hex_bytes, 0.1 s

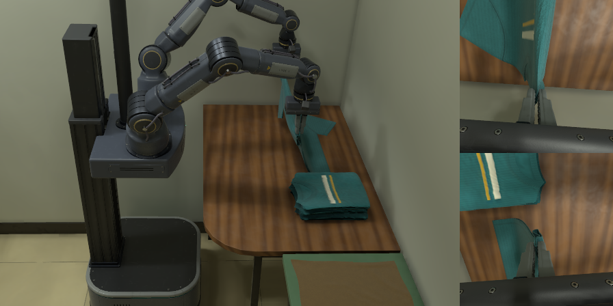R 270 964 1549, 0 100 0, -100 0 -3, 5. L 253 963 1995, -1 100 4, -100 -1 -3, 4. Base. Camera 1163, 2 57 82, 100 -3 0

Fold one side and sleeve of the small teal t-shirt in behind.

80182582680C7FF800F1980482682781A8037FFF20800800800
